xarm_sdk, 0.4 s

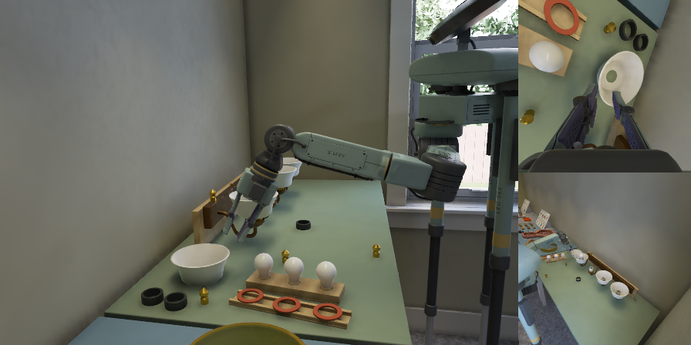R 885 128 119, 47 -11 -88, 86 -19 48, 26. Base. Camera 1040 1029 454, -23 -95 -21, -97 25 -5
arm.set_servo_cartesian([884.7, 128.1, 119.1, 151.3, 0.1, 77.5])
arm.set_gripper_position(184)
base.move(0.0, 0.0, 0.0)

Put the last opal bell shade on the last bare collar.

arm.set_servo_cartesian([885.8, 130.0, 94.9, 151.1, 0.0, 77.5])
base.move(0.0, 0.1, 0.0)
